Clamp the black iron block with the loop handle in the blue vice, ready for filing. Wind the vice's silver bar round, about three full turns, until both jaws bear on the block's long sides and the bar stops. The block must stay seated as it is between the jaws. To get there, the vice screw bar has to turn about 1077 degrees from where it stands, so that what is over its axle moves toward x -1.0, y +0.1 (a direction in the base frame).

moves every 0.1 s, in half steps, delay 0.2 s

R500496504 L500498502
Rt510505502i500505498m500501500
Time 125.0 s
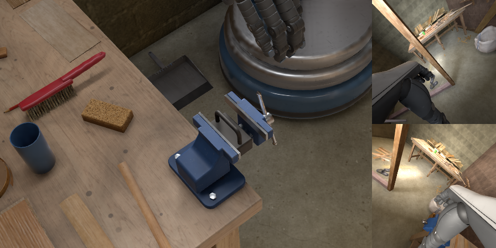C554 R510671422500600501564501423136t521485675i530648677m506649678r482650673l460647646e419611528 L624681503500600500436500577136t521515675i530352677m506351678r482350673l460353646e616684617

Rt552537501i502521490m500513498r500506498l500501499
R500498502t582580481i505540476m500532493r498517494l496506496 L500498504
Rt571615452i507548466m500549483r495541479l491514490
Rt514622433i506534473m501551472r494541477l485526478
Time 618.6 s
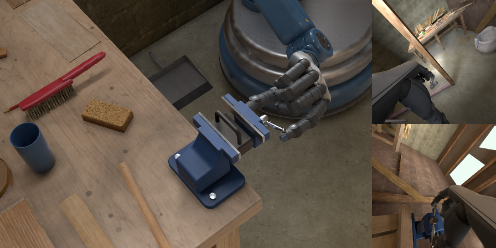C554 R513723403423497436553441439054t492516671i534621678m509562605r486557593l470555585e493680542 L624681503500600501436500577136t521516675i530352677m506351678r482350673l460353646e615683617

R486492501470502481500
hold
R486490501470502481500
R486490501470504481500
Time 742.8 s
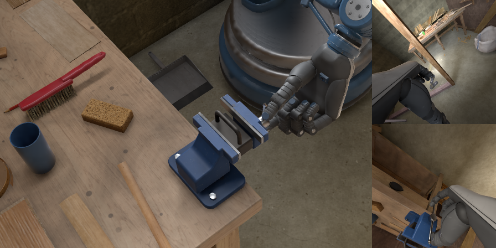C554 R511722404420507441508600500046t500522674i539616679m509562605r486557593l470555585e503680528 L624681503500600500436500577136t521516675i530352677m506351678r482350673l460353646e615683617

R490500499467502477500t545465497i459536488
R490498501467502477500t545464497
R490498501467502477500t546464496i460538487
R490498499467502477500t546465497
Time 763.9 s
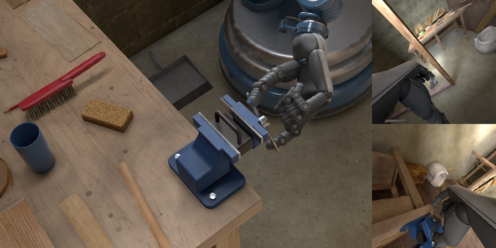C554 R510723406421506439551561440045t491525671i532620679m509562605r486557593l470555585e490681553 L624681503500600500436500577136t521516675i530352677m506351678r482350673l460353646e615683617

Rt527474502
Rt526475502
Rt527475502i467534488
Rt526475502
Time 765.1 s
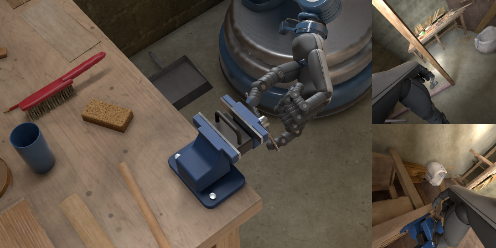C554 R510723406421506439553558438046t491524670i530620679m509562605r486557593l470555585e490681554 L624681503500600500436500577136t521516675i530352677m506351678r482350673l460353646e615683617

R492490497472494487500t527475502
Rt526475502
R490490499472494487500t527476502
R490490499472496487500t526476502
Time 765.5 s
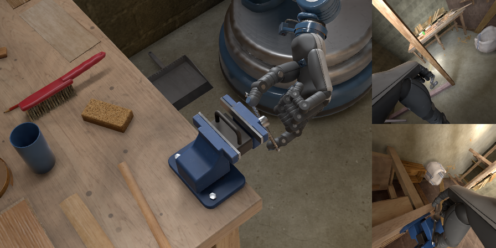C554 R510723406421506438553557437046t491524671i531620679m509562605r486557593l470555585e490681554 L624681503500600500436500577136t521516675i530352677m506351678r482350673l460353646e615683617

R490490497472496487500t527475502
R490490497472494487500t526475502
Rt527475502e490498523
Re482496520
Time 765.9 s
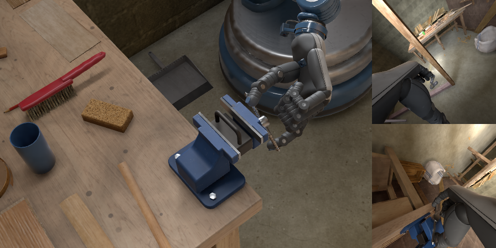C554 R510724406421506439554555436046t491524671i531620679m509562605r486557593l470555585e491681555 L624681503500600500436500577136t521516675i530352677m506351678r482350673l460353646e615683617

R490490499473492489500
hold
R490490497473494489500t527475502
R490490499473494489500t526475502
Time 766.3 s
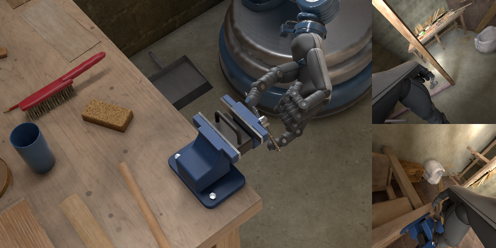C554 R510724406421506439554553435046t491524671i531620679m509562605r486557593l470555585e489680554 L624681503500600501436500577136t521516675i530352677m506351678r482350673l460353646e615683617

R490488499473494489500t527475502
Rt526475502
R488490499473492491500t527475502
R488490499473492491500t526475502
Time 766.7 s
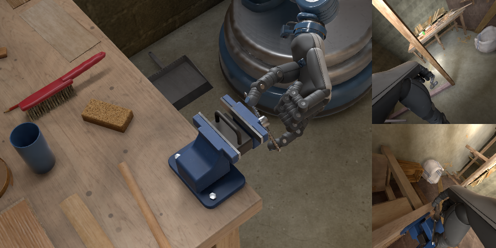C554 R510724406421507439555552434046t491524671i531620679m509562605r486557593l470555585e489680554 L624681503500600500436500577136t521516675i530352677m506351678r482350673l460353646e615683617

R490490499473492491500t527475502e490496521
R490490499473492491500t526475502i468532488e482494516
R490490499473492491500t527475502e488496519
Rt526475502e497500525
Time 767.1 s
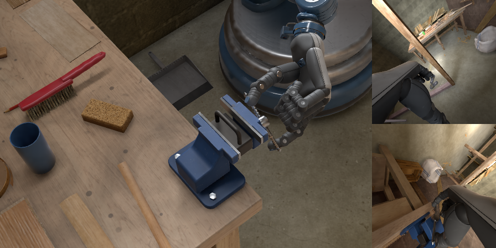C554 R510724406421506439556550433045t491524671i531621679m509562605r486557593l470555585e488680554 L624681503500600500436500577136t521516675i530352677m506351678r482350673l460353646e615683617

R490490499475494491500t527475502
R490490499473494491500t526475502
Rt527475502
Rt526475502
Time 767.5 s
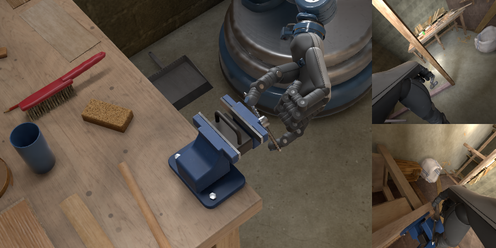C554 R510724406421507439556548433045t491524671i531621679m509562605r486557593l470555585e487680553 L624681503500600500436500577136t521516675i530352677m506351678r482350673l460353646e615683617

R490490499475494491500t527474502
Rt526475502
R490490499475492493500t527474502
R488490499475492493500t526475502
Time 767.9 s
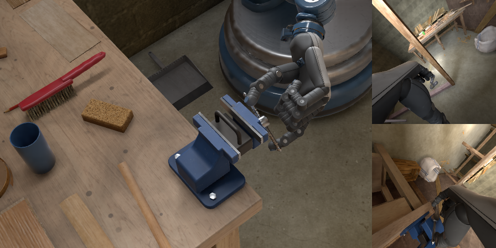C554 R510724406421506439557546431045t491525671i532621679m509562605r486557593l470555585e487680554 L624681503500600500436500577136t521516675i530352677m506351678r482350673l460353646e615683617

Rt527474502
R488490499475492493500t526475502
R490490499475492493500t527474502
R490490499475492493500t526475502
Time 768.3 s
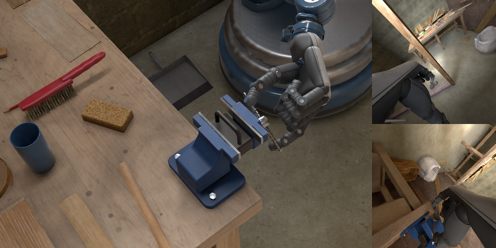C554 R510724406421506439557545431045t491525671i531621679m509562605r486557593l470555585e487680554 L624681503500600500436500577136t521516675i530352677m506351678r482350673l460353646e615683617

R488490499475492493500t527474502
Rt526474502
Rt527474502
R488490499475492493500t526474502i467531488
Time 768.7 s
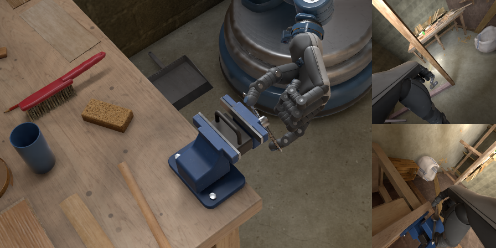C554 R510724406421506439558543430045t491525671i532621679m509562605r486557593l470555585e487680555 L624681503500600501436500577136t521516675i530352677m506351678r482350673l460353646e615683617

Rt527474502
Rt526474502
R488490499477492494500t527474502
Rt526474502
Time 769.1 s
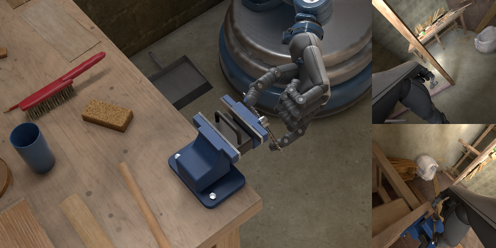C554 R510724405421506439558541429045t491525671i532621679m509562605r486557593l470555585e488680555 L624681503500600500436500577136t521516675i530352677m506351678r482350673l460353646e615683617

R488490499475492495500t527474502
Rt526474502
R488490499477492494500t527474502
R488492499477494494500t526474502
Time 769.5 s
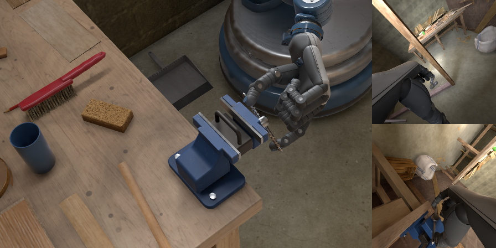C554 R510724405421506439559539429045t491525671i532621679m509562605r486557593l470555585e488680556 L624681503500600500436500577136t521516675i530352677m506351678r482350673l460353646e615683617

Rt527474502
R488492499477492496500t526474502
Rt527474502
R488492499477492496500t526474502
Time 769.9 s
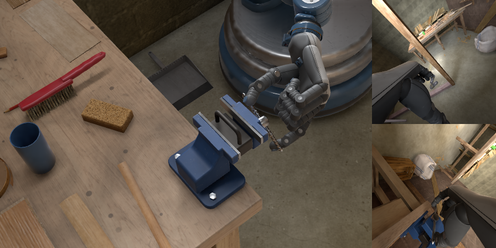C554 R510724405421506439559537428045t491525671i533621679m509562605r486557593l470555585e489680556 L624681503500600500436500577136t521516675i530352677m506351678r482350673l460353646e615683617

Rt527474502
R488492499479494496500t526474502
R488492499479494496500t527474502i466532488
R488492499477492496500t526474502
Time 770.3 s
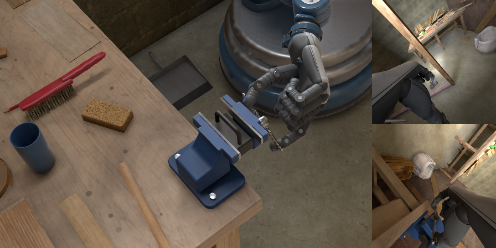C554 R510724405421506439559535428045t491525671i533621679m509562605r486557593l470555585e489680557 L624681503500600500436500577136t521516675i530352677m506351678r482350673l460353646e615683617

Rt527474502
Rt526474502
R488492499479494496500t527474502
Rt526474502
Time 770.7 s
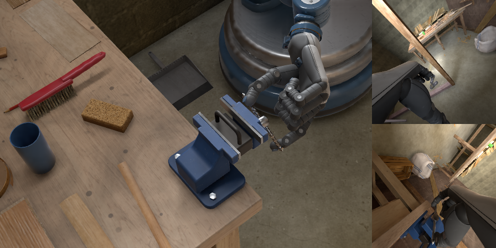C554 R510724405421506438560533427045t491525671i533621679m509562605r486557593l470555585e489680557 L624681503500600500436500577136t521516675i530352677m506351678r482350673l460353646e615683617

R488492499478492498500t527474502
R488492499478492498500t526474502
Rt527474502
Rt526474502i465533488
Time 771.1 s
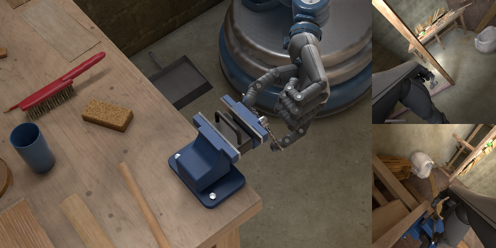C554 R510724405421506438560531426045t491525671i533620679m509562605r486557593l470555585e489681557 L624681503500600500436500577136t521516675i530352677m506351678r482350673l460353646e615683617

R486492501480492498500t527474502
Rt526474502
R488492499480492498500t527473502
R488492499480492500500t526474502
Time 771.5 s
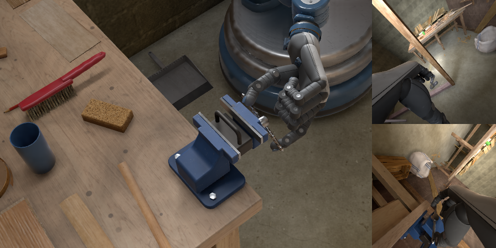C554 R510724405421507439560529426044t491526671i534621679m509562605r486557593l470555585e490681558 L624681503500600500436500577136t521516675i530352677m506351678r482350673l460353646e615683617

Rt527473502
Rt526474502
Rt527473502
Rt526474502
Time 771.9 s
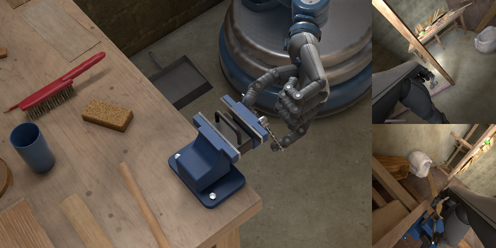C554 R510724405421507439561528426045t492525671i533621679m509562605r486557593l470555585e490681558 L624681503500600500436500577136t521516675i530352677m506351678r482350673l460353646e615683617

R486492500t527474502
R486492500480492500500t526474502
Rt527474502
R488490499480492500500t526474502
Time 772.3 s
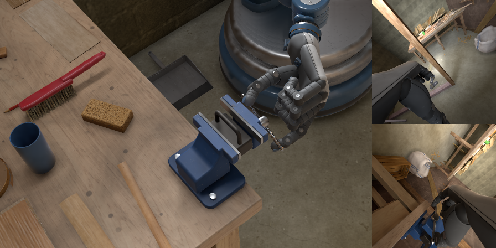C554 R510724405421507439561528426045t492525671i532621679m509562605r486557593l470555585e490681558 L624681503500600500436500577136t521516675i530352677m506351678r482350673l460353646e615683617

R488490499480492500500t527474502
R488490499480492500500t526474502
R488490499480492500500t527474502
Rt526474502
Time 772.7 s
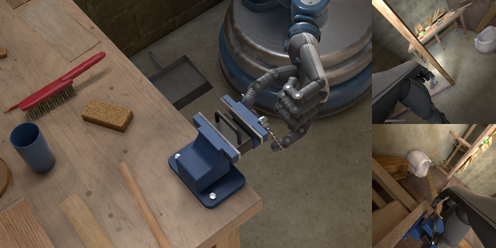C554 R510724405421507439561526425045t491525671i532621679m509562605r486557593l470555585e490681558 L624681503500600501436500577136t521516675i530352677m506351678r482350673l460353646e615683617

R486490500480492502500t527474502i466532488
R486490500478492502500t526474502
Rt527474502
R486490500480494502500t526474502
